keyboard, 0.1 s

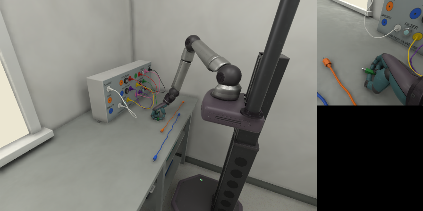R 19 619 984, 1 90 -43, -100 -1 -3, 6, tips 18 31 106, 18 61 107, 6 43 74, -10 40 66, -21 39 59. Base. Camera 1455, 2 45 89, 100 -4 0

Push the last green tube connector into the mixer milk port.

> x6 thumb 1 9 -7 index 2 -8 -7 middle 0 0 -1 little 0 0 -1
